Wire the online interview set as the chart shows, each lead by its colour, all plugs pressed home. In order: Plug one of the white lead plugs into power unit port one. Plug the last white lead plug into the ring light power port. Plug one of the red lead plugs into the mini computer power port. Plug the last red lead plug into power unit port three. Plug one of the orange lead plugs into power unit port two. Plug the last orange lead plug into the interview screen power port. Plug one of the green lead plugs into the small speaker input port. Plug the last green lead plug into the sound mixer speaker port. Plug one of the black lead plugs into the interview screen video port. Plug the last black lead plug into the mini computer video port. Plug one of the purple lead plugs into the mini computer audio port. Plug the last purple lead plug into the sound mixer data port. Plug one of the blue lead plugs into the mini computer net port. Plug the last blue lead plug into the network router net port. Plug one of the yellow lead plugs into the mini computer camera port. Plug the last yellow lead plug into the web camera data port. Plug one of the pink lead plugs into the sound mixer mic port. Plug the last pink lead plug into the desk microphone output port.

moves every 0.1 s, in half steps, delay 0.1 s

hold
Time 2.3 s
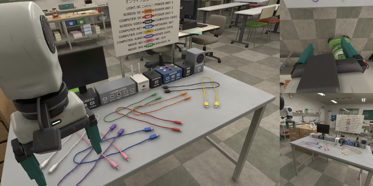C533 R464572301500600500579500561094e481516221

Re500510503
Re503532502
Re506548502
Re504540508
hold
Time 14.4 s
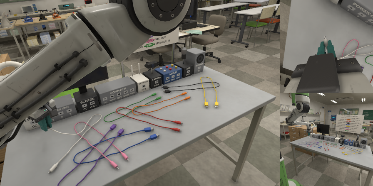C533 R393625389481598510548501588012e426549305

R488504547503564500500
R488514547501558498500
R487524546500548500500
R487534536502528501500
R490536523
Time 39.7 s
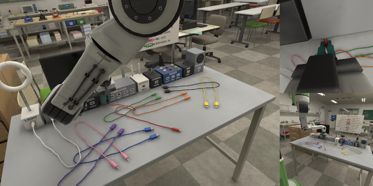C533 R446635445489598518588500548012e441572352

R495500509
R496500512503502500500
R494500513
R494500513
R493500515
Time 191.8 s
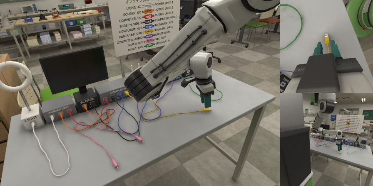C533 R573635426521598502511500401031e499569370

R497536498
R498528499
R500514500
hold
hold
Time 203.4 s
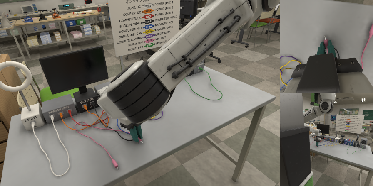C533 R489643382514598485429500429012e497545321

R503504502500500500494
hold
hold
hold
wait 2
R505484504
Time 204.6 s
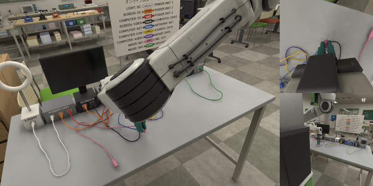C533 R495633389516598488443500418012e497544319

R573468568500436497500
R574470571500436500500e519552521
R571472572500436500500e523558526
R568476575500436500500e524562534
R565480579500434500500
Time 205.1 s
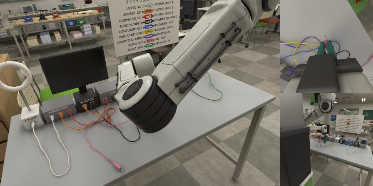C533 R514625407521598499498500400012e501556324

R562484582500434500500
R560486586500436500500
R557488586500436500500
R554492589500434500500e547570573
R553494591502434501500e556570578
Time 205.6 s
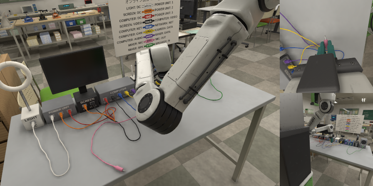C533 R529621429518598511554500416012e508572339

R552496592502434501500e559566583
R552496592502436501500e564560589
R549496593500436500500
R546496593502436501500
R538500584502442501500
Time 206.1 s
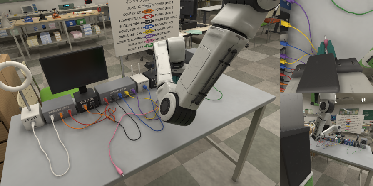C533 R543620453509598519592499460012e525589362

R533502575502448501500
R525504571502450501500e525504568
R519508576502448501500e480482573
R514510582502446501500e454466584
R508512590503444500500e461462591
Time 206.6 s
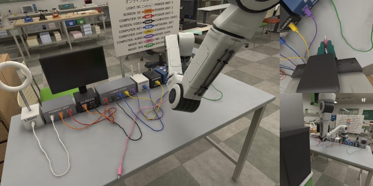C533 R550621473498598520600500508012e534593382

R501518595503444500500e482466590
R494528585503454500500e499474576
R491536569503468500500
R487538548503482502500
R485536532
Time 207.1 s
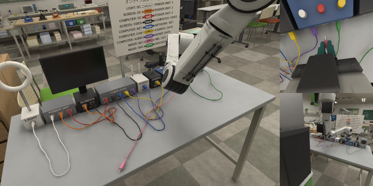C533 R550629494490598518588500547012e530585403

R488528518
R490518513
R497508508
hold
hold
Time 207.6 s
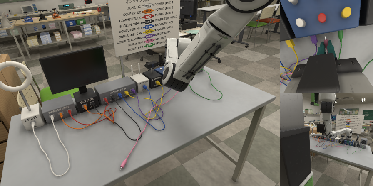C533 R548635498489598519588501548012e531584406

hold
hold
hold
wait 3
R500500503
R502500507501500498500
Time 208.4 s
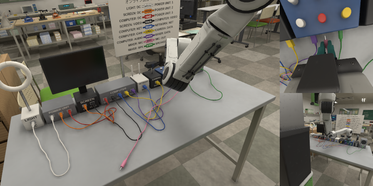C533 R548635498489598519588501548012e531584406

R505498509
R505498509500500497500
R501498508
R497498510
R494500511
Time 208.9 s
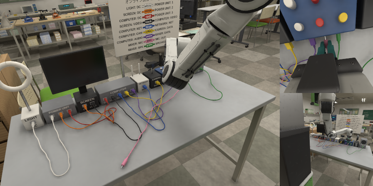C533 R549634500491598519588499548012e531583408

R494500511
R494500511
R493500512
R493502512
R494502513
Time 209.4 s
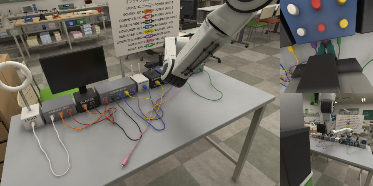C533 R547634502491598519588499548012e531581410

R493502515
R492502517
hold
R495500509
R498500506
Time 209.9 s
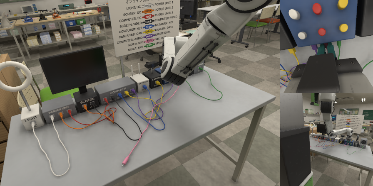C533 R547634503491598518588499548012e530580412

R498500503
hold
hold
R500500500502500501510
R501500498502500501512
hold
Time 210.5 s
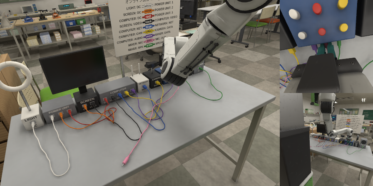C533 R547634503490598519588499548012e530580412

hold
hold
hold
hold
R501496498
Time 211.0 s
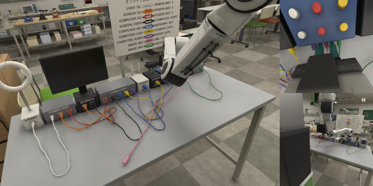C533 R547635503490598519588499548024e530581411

R502482494
R504468482499496502500
R502462456499484502503
R497464426500472500500e502530443
R485472399500462500500
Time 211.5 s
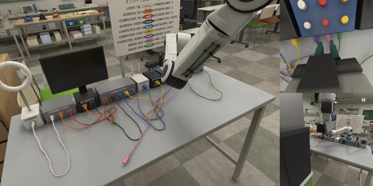C533 R547628497488598518584500554024e530582408

R477482385500454500500
R467492384497452500500
R459498391497452500500
R458500405499458502500
R462500422499464502500e622530446
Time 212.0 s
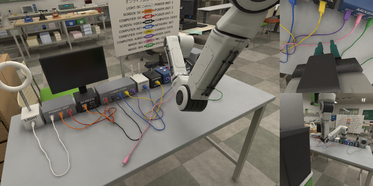C533 R539625469483598513556499583027e541595384

R464500433497468500500e648520474
R458502424497466500500e658506487
R448502405499458502500e649494496
R443508386497452500500e623486493
R438506382497448500500e584486497
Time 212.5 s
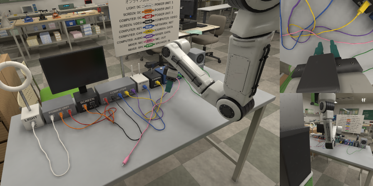C533 R528625447480598506526499597027e578598376

R437504386496450502500e553488501
R439504388497450500500
R437504386499450502500
R437504386499450502500
R439504388497450500500
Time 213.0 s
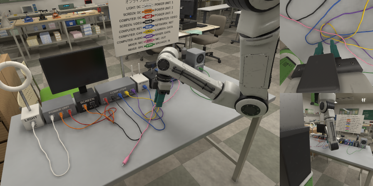C533 R511626418479598497480499598027e592596377

R437504389498450499500
R437504389500450500500
R440502389499450502500e459510506
R440502389499450502500e449510500
R439502390500452500500
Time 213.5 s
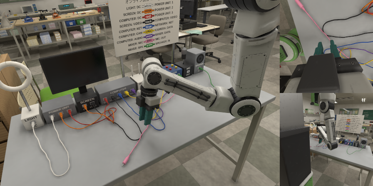C533 R495627388483598487439500579027e585597379

R440506392500452500500
R444512397498452499500
R451516413500460500500
R462518432499468502500
R475516455499478502500
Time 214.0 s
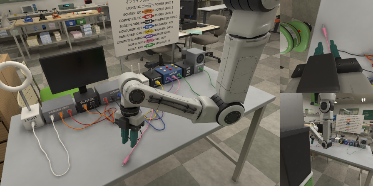C533 R481630363490598482413500549027e568599373

R486510473500488500500
R493506487500494500500
hold
hold
hold
R502514501500502500495
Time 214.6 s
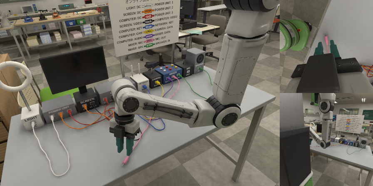C533 R478632357492598481409500541027e564599370

R500530500500506500500
R500538500500506500500
R500540500500504500500
R502536501
R502528501500502500500
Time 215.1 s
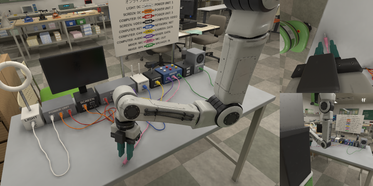C533 R478639357491598481410500544022e566599371

R501514498
hold
R500500500
R500500500502500501478
hold
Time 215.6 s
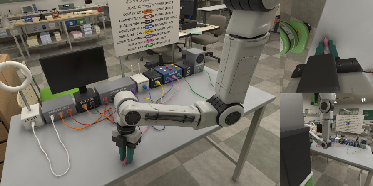C533 R478643357491598481410500544022e567599372

R500498500
hold
hold
hold
hold
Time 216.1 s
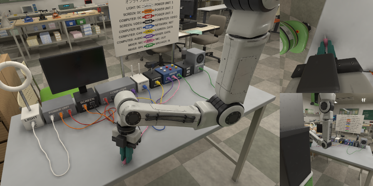C533 R478643357491598482410500544012e567599372

hold
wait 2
R500482500
R502462504500502500500
R514440518498510499500
R526430538498520499500
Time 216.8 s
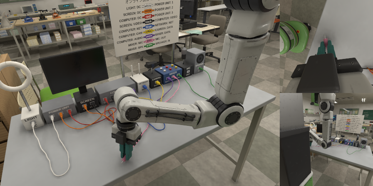C533 R479638358490598482411500546011e567599371

R543436565500532500500
R558450584500540500500e557494535
R568468597500544500500
R573484601500544500500
R573496604500544500500
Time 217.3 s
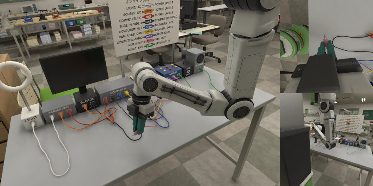C533 R492625378484598485430500572011e578598378

R573498604500542500500
R573500604500542500500e567482505
R574500602501542498500e558482500
R573498601501542498500e547484492
R572498603500544500500e535488485
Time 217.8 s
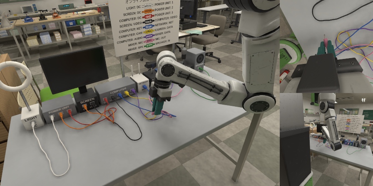C533 R512624405480598492463500593011e597594380

R573500604500544500500e524492483
R574500602500542500500e512498484
R574498602501542498500e500502487
R573498604501544498500e485506493
R572498603501544498500
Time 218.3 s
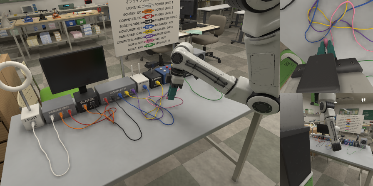C533 R531624432479598500502500600011e602592376

R572498603502542501500
R573500601502542501500e468510521
R573500601501542498500e508492545
R572500603501542498500e530480559
R572498606503544500500e526478561
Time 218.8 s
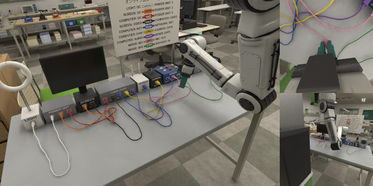C533 R551624459481598508540501592011e597594380

R571498607503544500500
R569498606503544500500
R569500606503542500500
R565502608503542500500
R557504609501542498500
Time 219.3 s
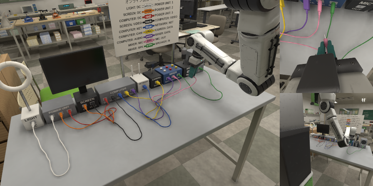C533 R569624487485598515572500569011e604587397

R546510603501538498500
R527522585503528500500
R510534564503518500500e484482546
R498538542
R490536525
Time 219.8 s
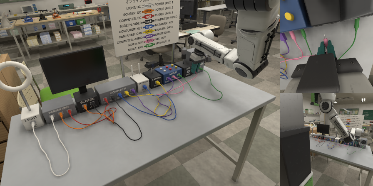C533 R578630509489598518588501548011e605578414

R490526515
R493518509
R496508505
R497502500500500500500
hold
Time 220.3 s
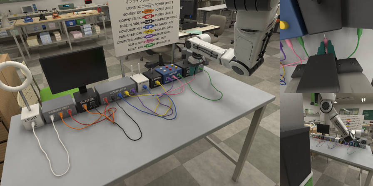C533 R576635512490598519588500548011e603577418

hold
R500500500
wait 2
R502500504
R504500508
R504498511
R504498511
R498498512
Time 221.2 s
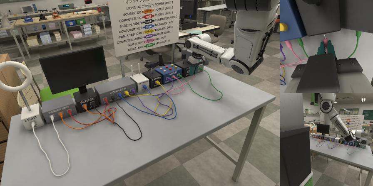C533 R577635513490598519588500548011e603576419

R495500509
R495500509
R497500510
R496500512
R494500513
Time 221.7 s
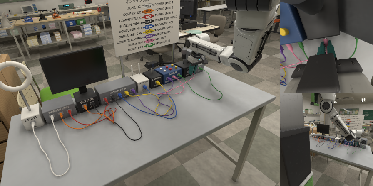C533 R576635516490598518588500548011e602574422

R496500512
R493500515
R492500519
R500500500500500500500
hold
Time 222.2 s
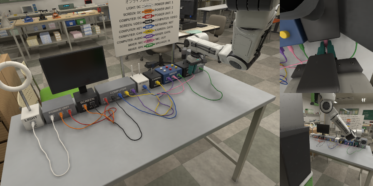C533 R576635517490598516588501548012e601572424

hold
hold
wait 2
R500500500502500501500
R499500502504500501500
R498500503506500502500
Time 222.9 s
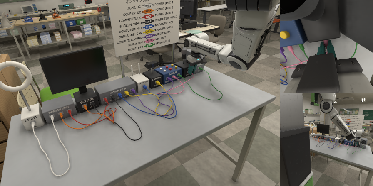C533 R576635517490598517588501548011e602573424

R495500506
R494500511
R492500514
R492500517
hold
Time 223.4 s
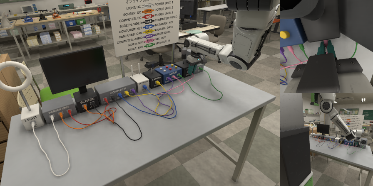C533 R576635517490598517588501548011e602573424

R500500500500500500500
hold
hold
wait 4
R500500500
R501502496502500501500
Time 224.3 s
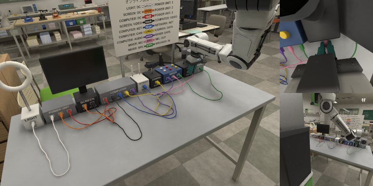C533 R576635517490598516588501548011e602572424

R501504496504500501500
R501504496504500501500
R501504498
R499504502502500501500
R496504505
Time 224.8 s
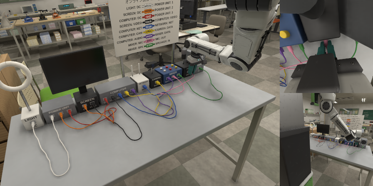C533 R575635517490598519588500548011e602573423

R497504508
R500500500
R500502500
hold
hold
hold
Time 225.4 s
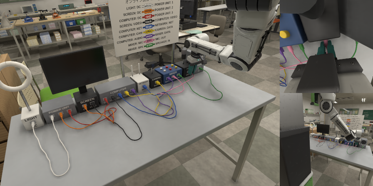C533 R575635517489598519588500548011e602573423

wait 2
R501504498
R502506497
R505504494
R507504488498502499500
R510502485
R500498500500500500500
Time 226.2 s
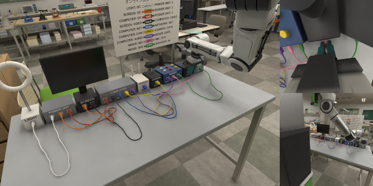C533 R575635517489597521588499548012e603574422

hold
hold
hold
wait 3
R499500504500500500500
R498500506498500499500
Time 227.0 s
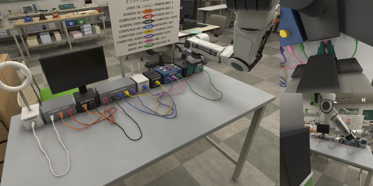C533 R576635516489597520588500548011e603574422

R495500509
R494500513
R492500517
R491500518
hold
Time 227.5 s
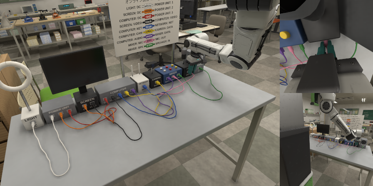C533 R575635517490598517588500548012e602572424

hold
R499500502503500502500
hold
hold
hold
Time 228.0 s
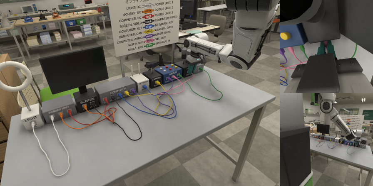C533 R575635517490598518588500548011e602572424

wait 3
R499498502500500497500
R496498505498500496500
R495498506497500498500
R494500508
R494500511
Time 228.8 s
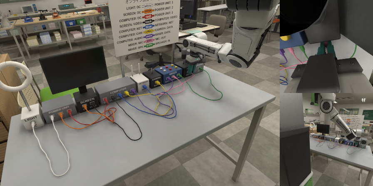C533 R575635518492598516588499548011e602571426

hold
hold
hold
R496500505
R498500503
hold
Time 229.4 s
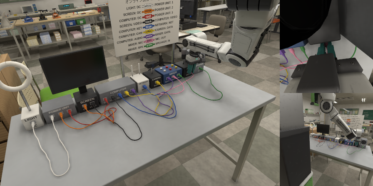C533 R575635518492599515588500548011e601571427

hold
R499500502502500501510
R500500500502500501512
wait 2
R501500498
R502496497
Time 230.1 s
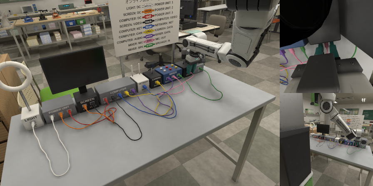C533 R575635518492598516588500548023e601571426

R503482492
R507464485500500500540
R519450464500500500540
R532442441500500500540
R545440421500500500540e534532428
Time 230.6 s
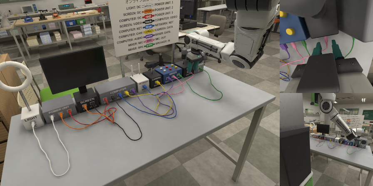C533 R576630515492598516588500548037e605572422

R550442407498500499540e529534418
R550446407497500500535e524530422
R545452418
R533466439
R522478459e519502469
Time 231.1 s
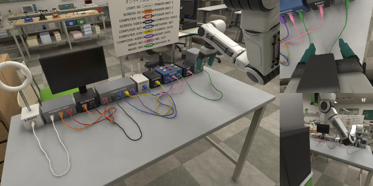C533 R589614492492598517588500548086e613580403

R512490479e517496485
hold
R500500500
R502500501500500500500
hold
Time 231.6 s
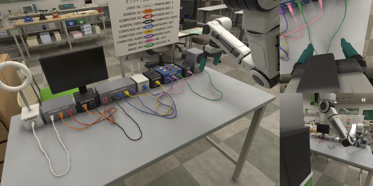C533 R591611487492598516588500548094e615580399

hold
hold
hold
hold
hold
